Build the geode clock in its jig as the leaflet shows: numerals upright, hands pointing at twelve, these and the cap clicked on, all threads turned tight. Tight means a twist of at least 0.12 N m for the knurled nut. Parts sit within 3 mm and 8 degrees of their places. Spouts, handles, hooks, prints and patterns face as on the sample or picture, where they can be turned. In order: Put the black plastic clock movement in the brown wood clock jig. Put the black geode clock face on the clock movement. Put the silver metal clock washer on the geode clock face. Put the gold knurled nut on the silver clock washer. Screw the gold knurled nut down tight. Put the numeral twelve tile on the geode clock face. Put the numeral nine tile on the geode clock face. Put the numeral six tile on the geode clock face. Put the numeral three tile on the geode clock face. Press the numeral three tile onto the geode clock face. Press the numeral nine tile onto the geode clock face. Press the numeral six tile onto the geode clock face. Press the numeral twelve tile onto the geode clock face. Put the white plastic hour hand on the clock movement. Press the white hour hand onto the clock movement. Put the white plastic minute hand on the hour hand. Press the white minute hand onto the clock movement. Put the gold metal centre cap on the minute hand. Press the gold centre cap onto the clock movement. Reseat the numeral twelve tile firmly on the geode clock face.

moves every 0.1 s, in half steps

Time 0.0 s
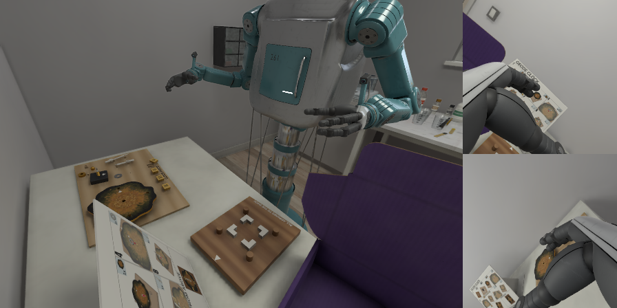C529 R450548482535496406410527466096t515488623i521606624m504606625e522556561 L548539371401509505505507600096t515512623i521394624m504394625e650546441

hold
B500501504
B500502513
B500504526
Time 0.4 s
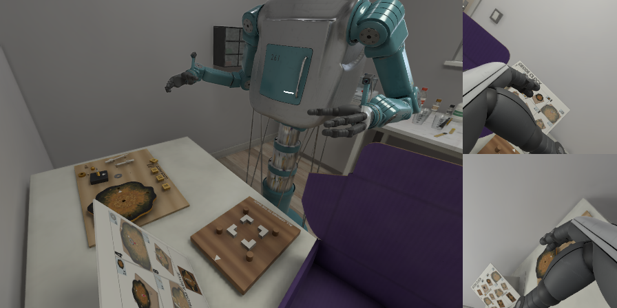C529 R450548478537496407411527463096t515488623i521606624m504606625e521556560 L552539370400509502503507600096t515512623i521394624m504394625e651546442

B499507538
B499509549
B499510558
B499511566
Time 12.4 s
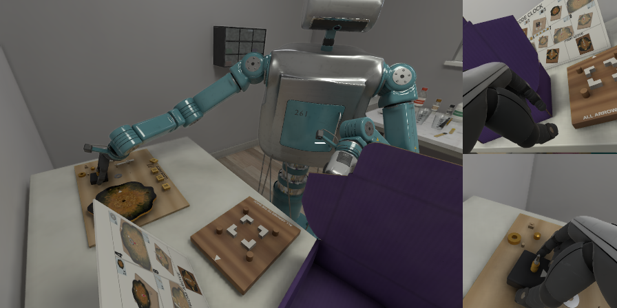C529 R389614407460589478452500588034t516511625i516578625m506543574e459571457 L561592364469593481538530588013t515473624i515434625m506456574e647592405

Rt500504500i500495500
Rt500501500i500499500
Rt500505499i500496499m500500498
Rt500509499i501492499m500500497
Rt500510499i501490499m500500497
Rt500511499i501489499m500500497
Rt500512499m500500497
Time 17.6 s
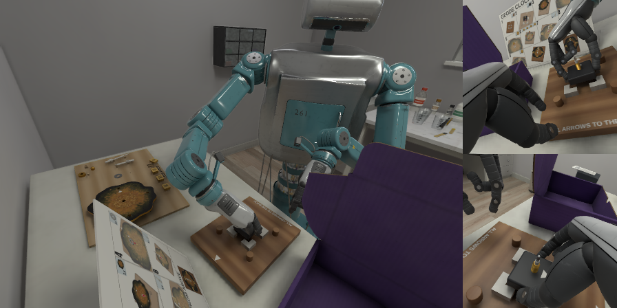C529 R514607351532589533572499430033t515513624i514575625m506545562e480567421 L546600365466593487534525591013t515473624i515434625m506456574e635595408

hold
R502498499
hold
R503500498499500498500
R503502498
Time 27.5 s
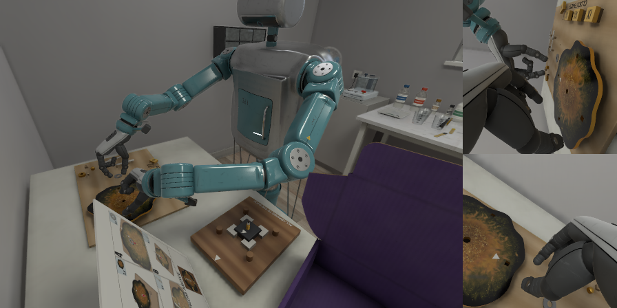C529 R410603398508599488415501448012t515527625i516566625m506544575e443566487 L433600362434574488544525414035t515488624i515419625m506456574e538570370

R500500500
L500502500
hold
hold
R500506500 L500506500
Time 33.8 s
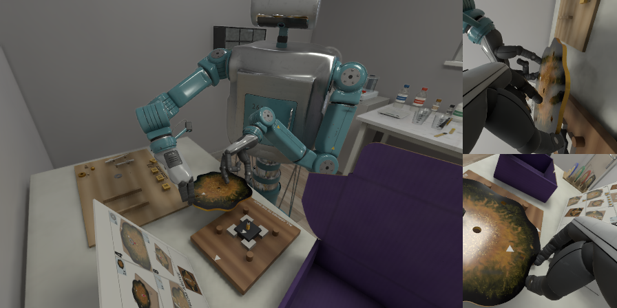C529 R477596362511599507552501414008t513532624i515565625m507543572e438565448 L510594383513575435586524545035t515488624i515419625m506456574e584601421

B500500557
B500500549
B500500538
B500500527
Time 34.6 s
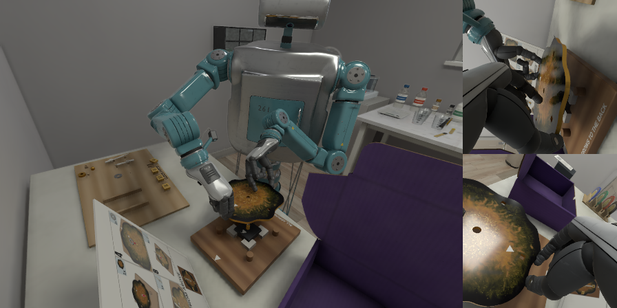C529 R497596352510599509564500423008t513532624i515565625m507543572e446565428 L526594378523575438578524558035t515488624i515419625m506456574e595601428

hold
R506500498 L496498491t500486499
R506500487502496499500 L494496480500500500500
R508498471 L494496466
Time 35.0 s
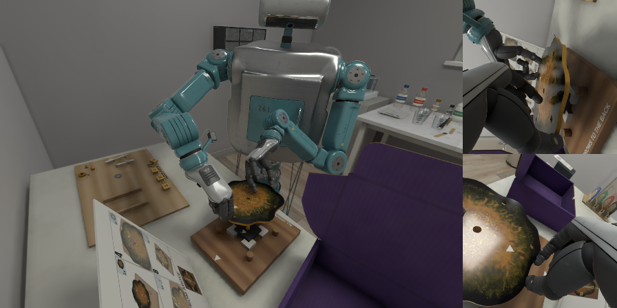C529 R497596349510599509565501424008t513531624i515565625m507543572e447564427 L526594375523575438578523558035t515488624i515419625m506456574e595600427

R508498457501496497500 L495498451498498501500
R506500451501496497500 L495498444498498501500
R506502451500494500500 L493498445498498501500
R507506462 L493502457
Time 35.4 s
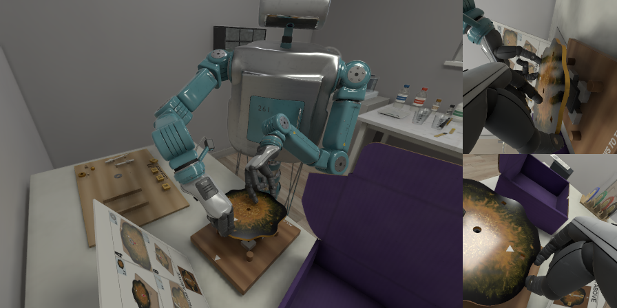C529 R496596339510599510567501425008t513531624i515566625m507543572e455560419 L525594365525575438577523559035t515488624i515419625m506456574e594598423

R506510477 L495508470
R506514491 L496512483498500501500
R507512500 L497510492t501485499
R509508503 L497506495
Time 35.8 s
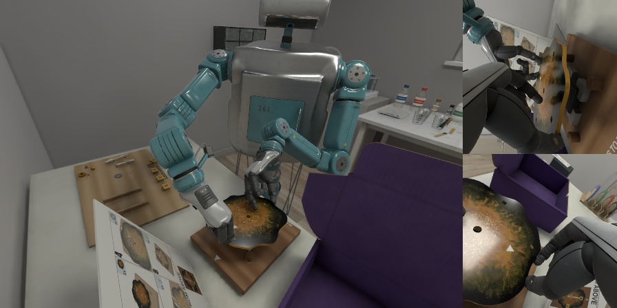C529 R496599336510599510567501425008t513531624i515566625m507543572e458559417 L525597363525575438577524560035t515488625i515419625m506456574e594598422

hold
R508500505501498497500
hold
Lt502485498
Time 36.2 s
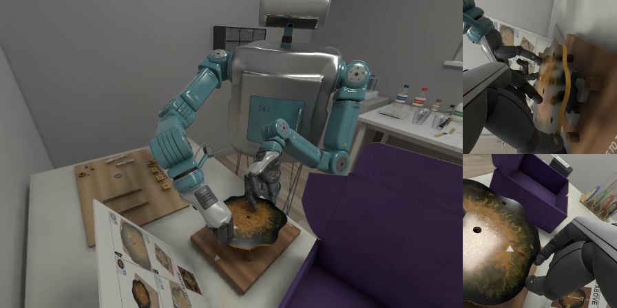C529 R496599336511599509567500425008t513531624i515566625m507543572e458559417 L525597363525575438577524560036t515488625i515419625m506456574e594598422

hold
R509502503503498501500 L498496497501500502500
R509500503504498502500 L498496497502500503500t501485498
R509498503505498504500 L500496496503500505500t501485498
R509498503506498506500 L500498496504500507500
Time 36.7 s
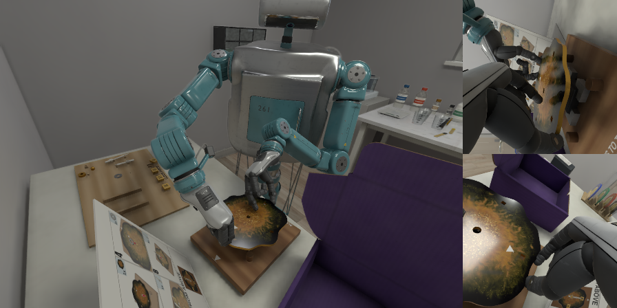C529 R497599336508599511566503425008t513531624i515566625m507543572e459558416 L525597363524576440576523560035t515488624i515419625m506456574e594598422

R511500502508498505500 L500498496504500507500
R511502502 L498498494503502505500
R509506503503496501500 L498502494502502503500t501486499
R508510505 L497506495
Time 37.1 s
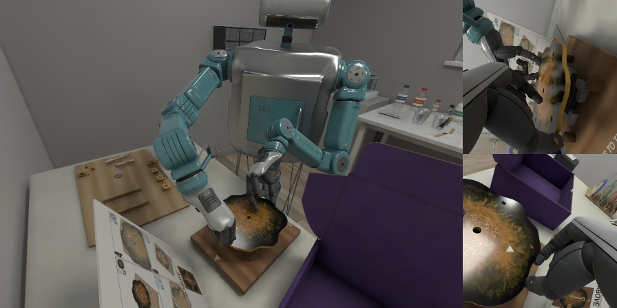C529 R497599336506599514567507426008t513531624i515566625m507543572e462556415 L525598362522579443576524561035t515488624i515419625m506456574e595598422

R508514505 L496512498
R508518505 L498514497498500501500
R508518505 L498516497
R508518505 L497516495
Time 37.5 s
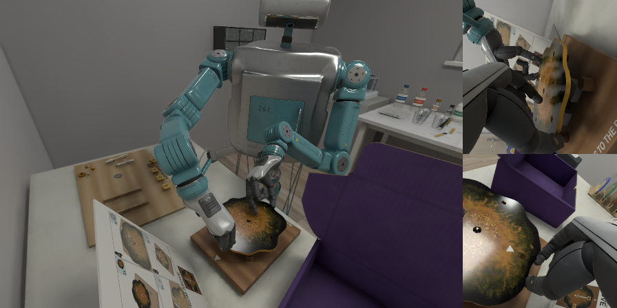C529 R497603336505599515567507426008t513531624i515566625m507543572e462557415 L525601363522579443575524561035t515488624i515419625m506456574e596599424

R508514505 L497512495t500485498
R508510505 L498506497
R508506505 L498502497
hold
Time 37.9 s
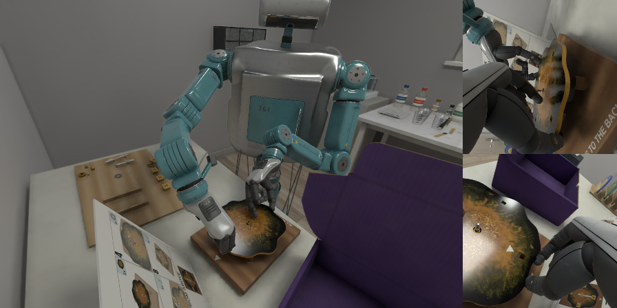C529 R497605336505599515567507426008t513531624i515566625m507543572e463558415 L525603363522579443576524561035t515487624i515419625m506456574e596600424

hold
Lt501486499
hold
R509500506502500499500
R509502506 L500498496498502501500
R506506506 L500502496
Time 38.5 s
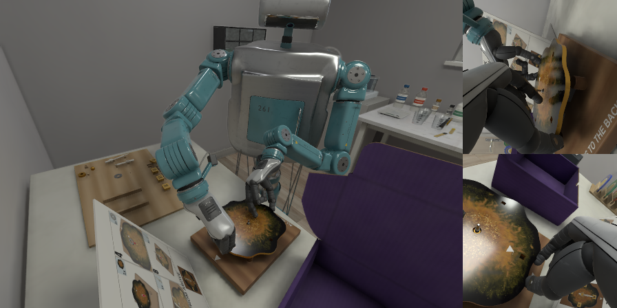C529 R497605336506599515566507425008t513531624i515566625m507543572e463558415 L526603363521579443576524561035t515488624i515419625m506456574e597600424

R508510505500498500500 L497506495
R508512505 L497508495
R508512505 L497510495
R508510505 L498508497
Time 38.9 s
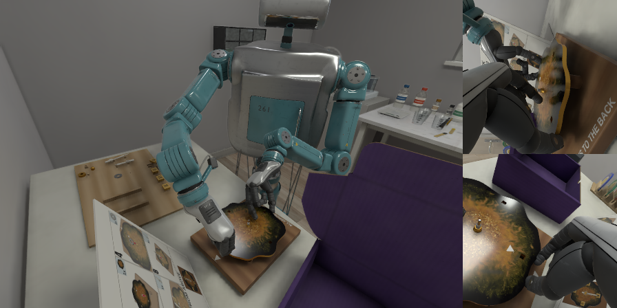C529 R497607336505599514566507425008t513531624i515566625m507543572e463559415 L526606362521579443576524561035t515488625i515419625m506456574e598600425

R508508505 L498504497
hold
L497500495
Lt502486498
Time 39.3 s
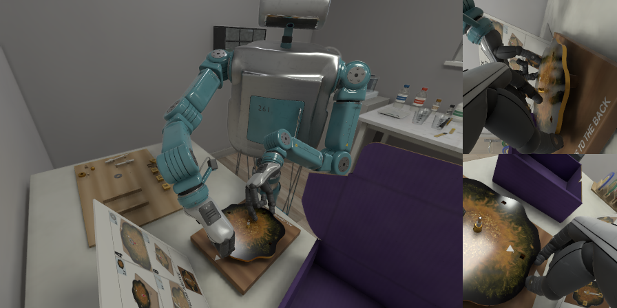C529 R497608336505599514566507425008t513531624i515566625m507543572e463559415 L526606362521579443576524561035t515488625i515419625m506456574e598600425

hold
L498498497
R506502501 L499498498
R502502499 L503498501
R499500498 L506498506e512500497
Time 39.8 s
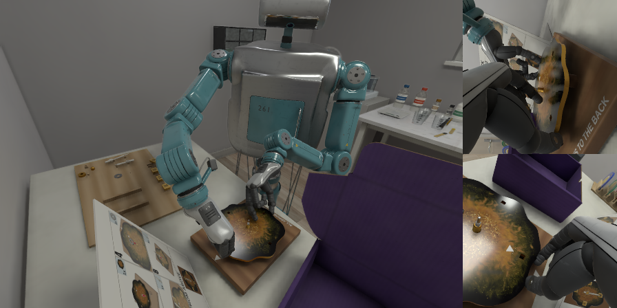C529 R497608336505599515566507426008t513531624i515565625m507543572e464559415 L526606363521579442576524561032t516485624i515419625m506456574e598600426

R497500495 L510498508t501489499
R494500494 L514498510t501492499
R491498494m500500501 L515498512t500496500
R494490494t500498500i500501500m500500502 L511492510t499502500
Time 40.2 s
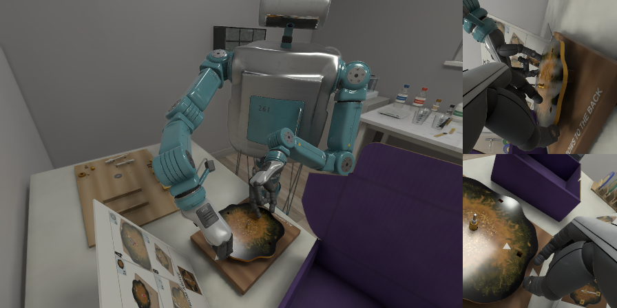C529 R496608335506599515567507426010t515529624i515566625m507543572e465558414 L529606365521579442576524560023t517475623i515419625m506456574e602601426

R498480497t500498500 L505482504t499510501
R500470500 L500470500t499511501
R498462501 L500462500t499509501
R499466498 L500464500
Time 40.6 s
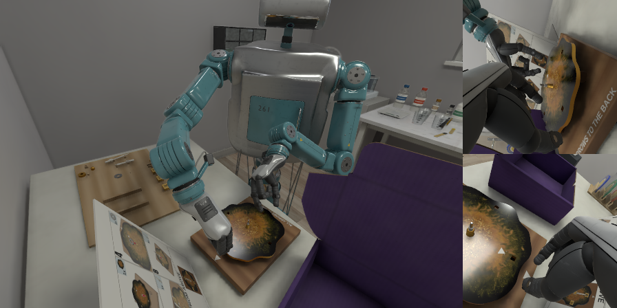C529 R495602335505599515567507426013t515527624i515567625m507543574e464556414 L529600366521579442576524560033t515486624i515419625m506456574e600600425

R500474500 L500474500
R500486500 L499486498
hold
hold
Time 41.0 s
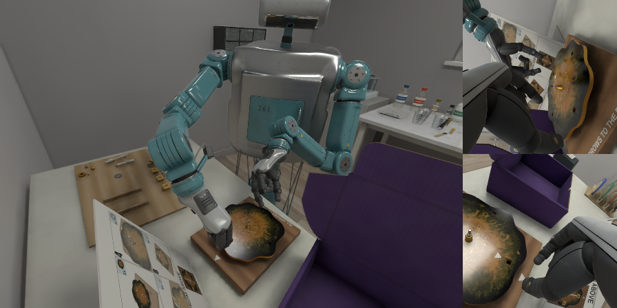C529 R495599334505599515567507426013t515527624i515567625m507543574e463554413 L529597365521579442576524560035t515487624i515419625m506456574e598599424

hold
Rt501499501i500502501
Rt500491502i499511502
Rt500477502i499525502
Rt500468499i500530499
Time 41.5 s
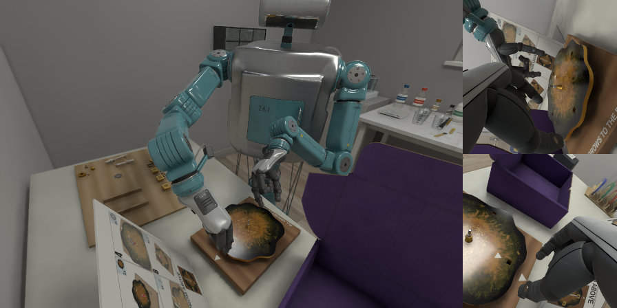C529 R495599334505599515567507426036t515513627i514585628m507543574e463554413 L529597365521579442576524560035t515487624i515419625m506456574e598599424

Rt501470497i501527496
hold
Rt500490498
hold
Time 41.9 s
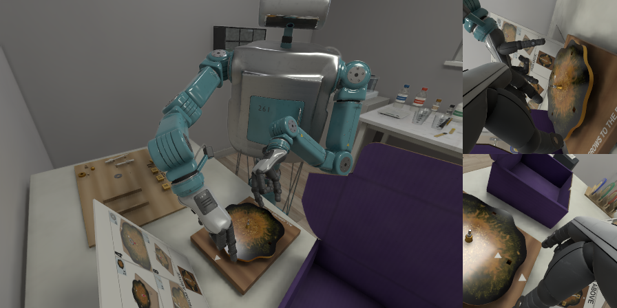C529 R495599334505599515567507426071t515488623i515604624m507543574e463554413 L529597365521579442576524560035t515487624i515419625m506456574e598599424

hold
hold
R493500507500502500500t500505501i500493501 L503500501502500503500t500493500i500506500e507498493
R483498514t500511501i500488501 L504498500505498504500t500488500i500511500e510496486
R467498526498504501500t500515501i500488500 L508496497507496507500t500487500i500512500e507494486
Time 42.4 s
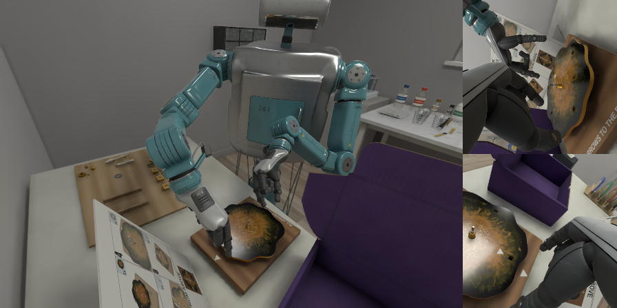C529 R493598336505599515566507425058t515495624i515594627m507543574e461555415 L530597365520581444575525562024t515480625i515426625m506456574e599599422

R452498540498508501500t500513497 L511496498512494511500t500489500i500512500e508494487
R434498557498510501500t500512491i500493490 L513494499515492516500t500490500i500511500e515492483
R420496568496510500500t500513483i500489483e409520573 L518494498519490519500t500494498i500507498m500500499e521490477
R410494575496512500500i501489484 L523494495524488525500t500499500i500501500m500500501e530488476
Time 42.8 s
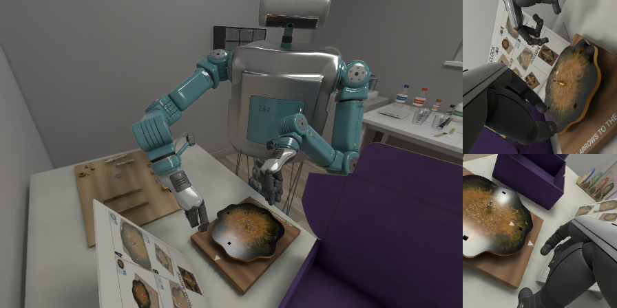C529 R478598349505599511560506420034t516513613i515580613m507543574e444561427 L533596365512589456567526569007t515469624i516438624m506456574e603597419

R406494580498514501500t501510490i501491490 L526494495526486529500t500500499i500501500m500500501e532494487
R406494580498514501500t500502499i500499500 L528494496526486533500t501488497i502512497m500500499
R406494582497514502500t501509497i501493497m500500498 L531496497527486535500t500500501i500501500m500500499
R405494581497514502500t500503499i500497499m499500500 L531494497525486534500t500498500i500503500
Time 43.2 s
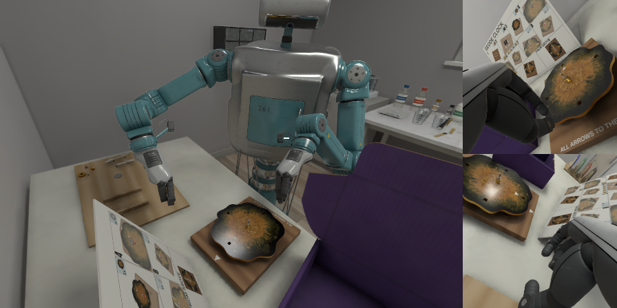C529 R457596366505600508551504414023t516521607i517573608m507543573e427562448 L538595365492596474553526581001t516465623i516443624m506456574e608597419

R405494581497512502500t500506498i501493497m500500499 L528496496522486534500t501490497i501510497m500500498
R405494581497512502500t500498500i500501501m500500501 L526498495518488531500t500498500i500501500m500500501
R405494581498514504500t500501500i500497500 L522498498515488526500t499504501i499494501
R405494581499514503500t500498500i499502501 L519500500511490521500
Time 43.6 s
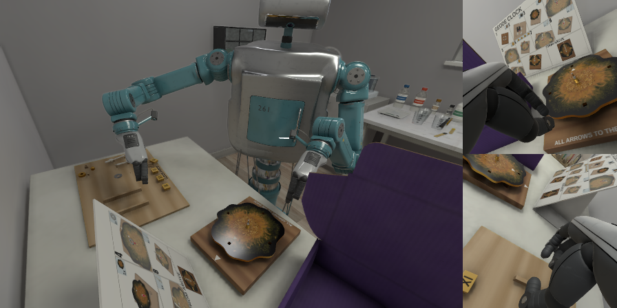C529 R437595383503600504542503409020t516522606i517570607m506543574e417555470 L543594365473595485540525588000t515465624i516442624m506456574e612600425

R405496581498514501500i500502500 L513500499508494516500
R406496580497514502500t500499500 L509500499505496511500
R406496580498514504500i500501500 L506500501502498506500
R410498578498512504500 L503500501499498503500
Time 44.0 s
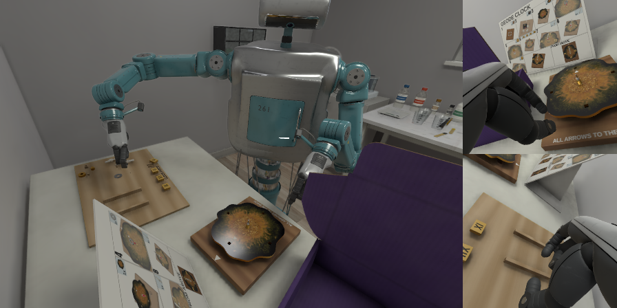C529 R417594400502600502533501405022t516521606i517573607m506543574e413535490 L544594365466593487536525590005t515468624i516439625m506456575e614601428

R415498572498512504500e507396541
R427498559497512502500e510428527
R441498548498510501500
R461502532
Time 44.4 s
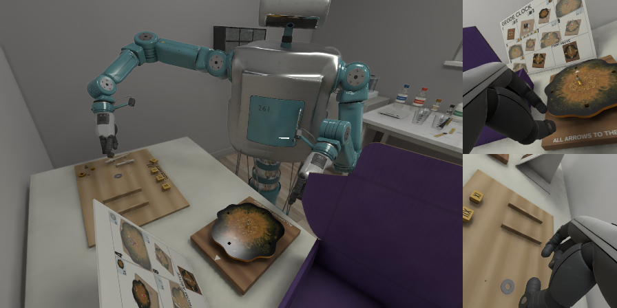C529 R402594412500600500525500403022t516521606i517573607m506543574e414518496 L544594365466593487535526590005t515468624i516439625m506456575e614601429

R477498520500502500500
R490500511500502500500
hold
hold
hold
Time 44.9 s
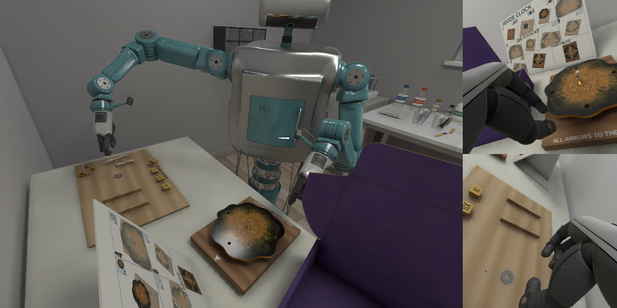C529 R400594414500600500525500403022t516521606i517573607m506543574e415517498 L544594365466593487535526590005t515468624i516439625m506456575e614601429

hold
R500490500e500500504 L500490500e500490500
R500472500e499492510 L500472500e497474502
R500456500498500501500e500480512 L500454500e495460503
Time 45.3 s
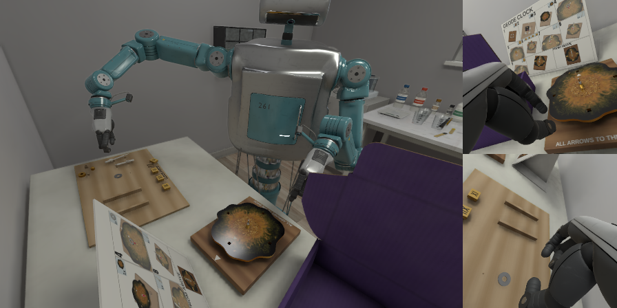C529 R400590414500600500525500403022t516521606i517573607m506543574e415516499 L544590365466593487535526590005t515468624i516439625m506456575e614598429

R501448502e500472512 L501446502e494454502
R501448502e501472509 L500448500e494454502
R500454500e500472507 L499454498e496456505
R499460498e499472503 L499460498e500456507
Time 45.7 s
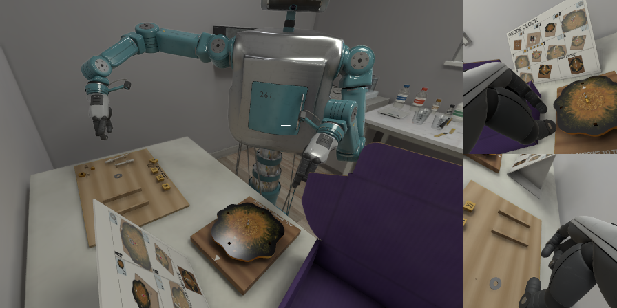C529 R400579414500600499525499403022t516521606i517573607m506543574e415510501 L544579365466593487535526590005t515468624i516439625m506456575e612588429

R500464500e498474501 L500466500e501456509
R500474500e499476498 L500476500e503460515
R502488499502500499500 Le500478512
R499500498
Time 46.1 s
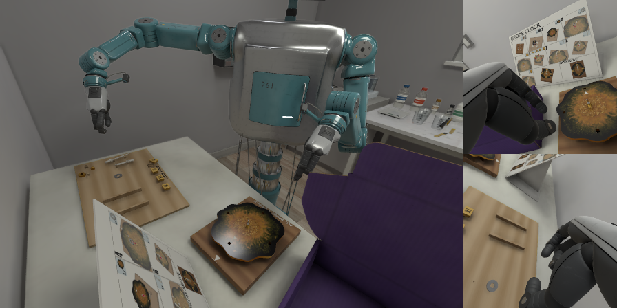C529 R400575414500600500525500403022t516521606i517573607m506543574e415505501 L544575365466593487535525590005t515468624i516439625m506456575e613580431

R499502498
hold
hold
R502506499 L500504500
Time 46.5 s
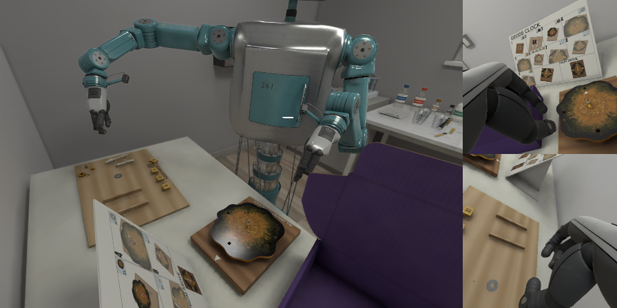C529 R400575414500600500525500403022t516521606i517573607m506543574e415506501 L544575365466593487535526590005t515468624i516439625m506456575e613581431

R502516499 L502510499
R502530499 L502522499
R501540497498498501500 L504530500
R501552494 L506538501
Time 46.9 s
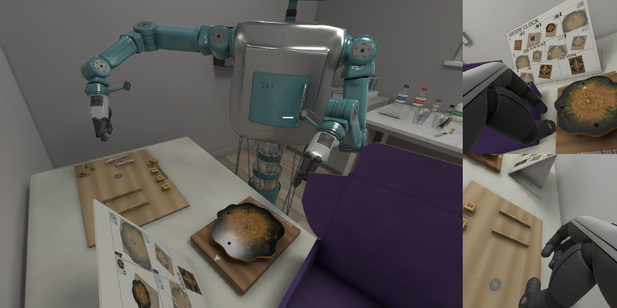C529 R401582413500600500526500403022t516521606i517573607m506543574e414508499 L545580365466593487536526590005t515468624i516439625m506456575e614582434

R503560493 L504542500500498500500
R503566493 L504548500
R503566493501498502500 L504548500
R504566495 L504548500
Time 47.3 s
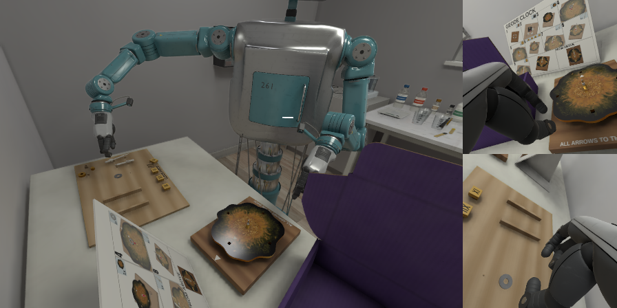C529 R401596412500600500527500404022t516521606i517573607m506543574e414516496 L546590365466593487535525590005t515468624i516439625m506456575e617583439

R501562494 L503546501
R501556497 L503540501
R500548500 L501534502
R500534500 L500524500
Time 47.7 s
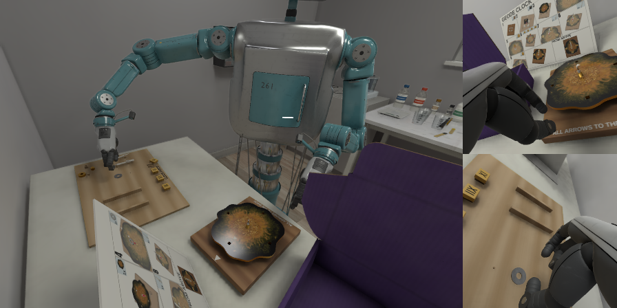C529 R401607412500600500526500404022t516521606i517573607m506543574e415524492 L546599365466593487535525590005t515468624i516439625m506456575e618583443

R499520498 L500518500
R500510500
hold
hold
hold
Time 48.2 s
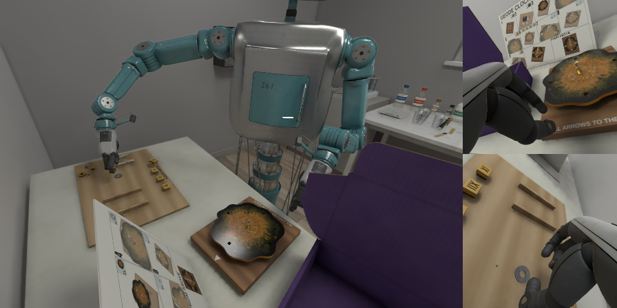C529 R401609412499600500526500404022t516521606i517573607m506543574e415526492 L546600365466593487535525590005t515468624i516439625m506456575e619584444

R500504500
R499512498
R499520498499500498500
R500526500
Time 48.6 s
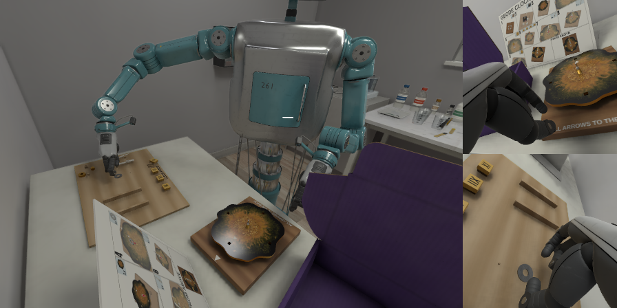C529 R401612411500600500526500404022t516521606i517573607m506543574e416528491 L546600365466593487535525590005t515468624i516439625m506456575e618584444

R500528500
R502528499
R500522500
R500516500
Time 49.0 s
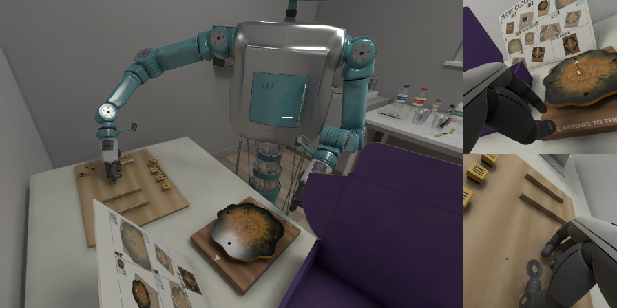C529 R401618411500600500527500404022t516521606i517573607m506543574e417532489 L546600365466593487535525590005t515468624i516439625m506456575e619584444

hold
R500502500
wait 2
Rt501505500i500495500
hold
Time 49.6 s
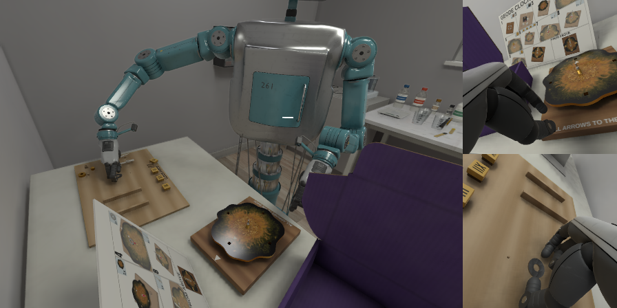C529 R401618411500600500526500404018t517523606i517570607m506543574e417533489 L546600365466593487535525590005t515468624i516439625m506456575e619584444

hold
Ri500495500
Rt500501500
Rt500502500i500495500
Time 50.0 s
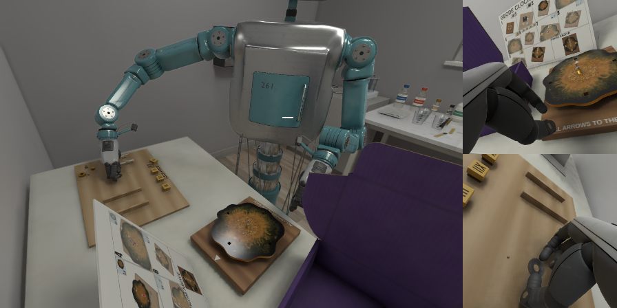C529 R401618411500600500526500404012t517527606i518565608m506543574e417533489 L546600365466593487535525590005t515468624i516439625m506456575e619584444

Rt500503500i500495500
Rt501504500i501495500
Ri501495500
Rt501503500i501495500
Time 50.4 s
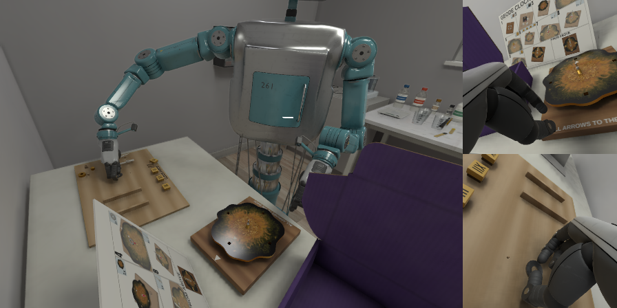C529 R401618411500600500526500404006t518531606i518559608m506543574e417533489 L546600365466593487535525590005t515468624i516439625m506456575e619584444

Rt500503500i500501500
Rt500503500
Rt499503500
Rt500504500
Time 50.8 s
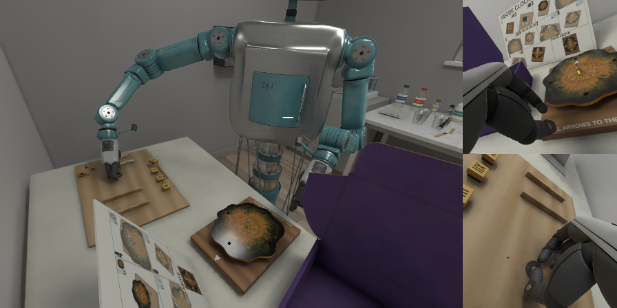C529 R401618411500600500526500404003t518534606i518561608m506543574e417533489 L546600365466593487535525590005t515468624i516439625m506456575e619584444

hold
Rt500503500
hold
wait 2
Rt500501501
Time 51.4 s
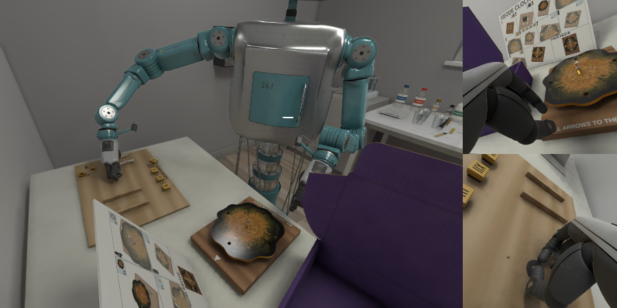C529 R401618411500600500526500404000t518538606i518561608m506543574e417533489 L546600365466593487535525590005t515468624i516439625m506456575e619584444

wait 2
Rt500501500
R500502500
Rt500503500
hold
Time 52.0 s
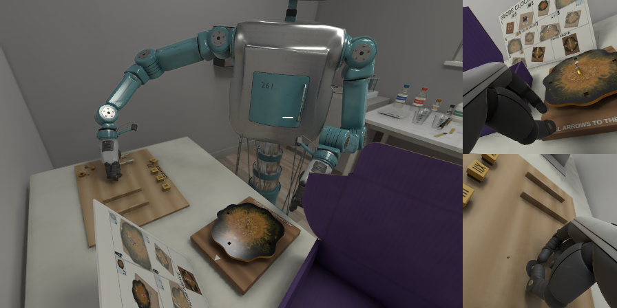C529 R401618411500600500526500404000t518540606i518561608m506543574e417533489 L546600365466593487535525590005t515468624i516439625m506456575e619584444

hold
Rt500498500i500499500
Rt500500499i500497499m500500499
Rm500500497
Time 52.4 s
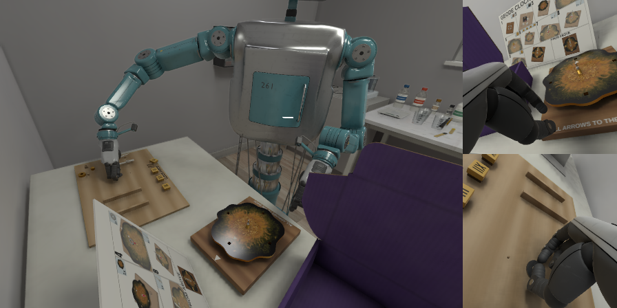C529 R401618411500600500526500404000t518541606i518560608m506543573e417533489 L546600365466593487535525590005t515468624i516439625m506456575e619584444

hold
Ri500498499m500500497
Rt500499501i500499501m500500503
Rt500502501i500496501
